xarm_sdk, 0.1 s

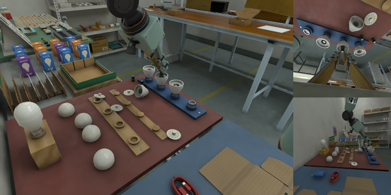R 345 -588 123, -58 -11 -80, 17 -99 0, 13. Base. Camera 813 -87 436, -51 -65 -57, -79 61 0
arm.set_servo_cartesian([344.5, -588.0, 123.1, 179.7, 36.4, 9.7])
arm.set_gripper_position(60)
base.move(0.0, 0.0, 0.0)

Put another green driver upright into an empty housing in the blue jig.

arm.set_servo_cartesian([344.6, -587.9, 107.6, 179.6, 36.3, 9.8])
arm.set_gripper_position(43)
